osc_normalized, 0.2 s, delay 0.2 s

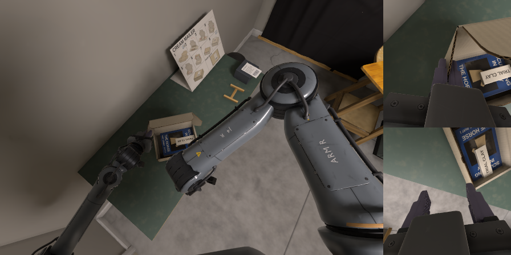R 300 14 221, 26 11 -96, 95 -19 24, 64. L 500 164 174, 69 -20 -69, -31 -95 -3, 6. Base. Head -8 68. Camera 216 -8 885, 37 -5 -93, -14 -99 0

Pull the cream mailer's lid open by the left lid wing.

[0.000, 0.000, 0.000, 0.000, 0.000, 0.000, -0.36, 0.025, 0.034, 0.004, 0.014, 0.032, -0.233, 1.00, 0.000, 0.000, 0.000, 0.000, 0.000]
